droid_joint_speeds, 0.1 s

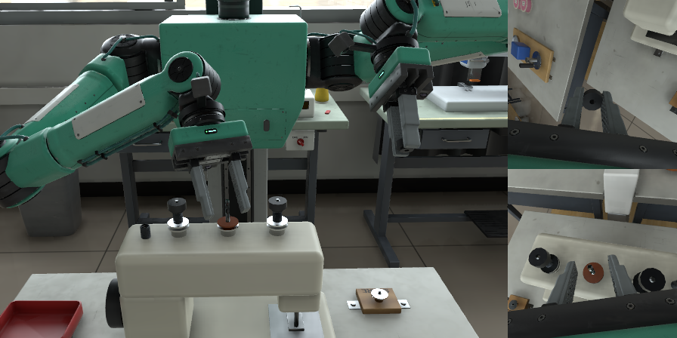R joints 70 23 -60 116 -139 94 55, 610 -9 273, 66 24 -71, 34 -94 0, 42. L joints 119 57 -101 124 72 -76 167, 587 242 354, 67 -1 -74, -74 -13 -66, 23. Torso joints 574. Base. Camera 1195 15 576, -92 2 -39, 3 100 0

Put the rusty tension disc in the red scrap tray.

[-0.04, 0.00, -0.04, -0.01, -0.05, -0.04, 0.01, 0.62, 0.00, 0.00, 0.00, 0.00, 0.00, 0.00, 0.00, 0.89, 0.000, 0.000, 0.000, 0.00]
